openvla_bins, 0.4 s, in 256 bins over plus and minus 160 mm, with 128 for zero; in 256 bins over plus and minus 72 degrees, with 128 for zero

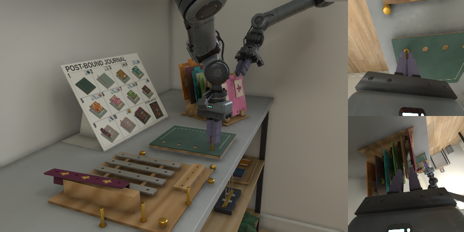R 292 -193 1379, -42 80 -43, 71 0 -70, 19. L 121 70 959, 1 96 30, -76 -19 62, 6. Base. Camera 1220, -1 -96 -29

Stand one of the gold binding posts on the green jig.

128 128 128 128 128 128 52 128 129 129 128 128 128 1 128 128 128
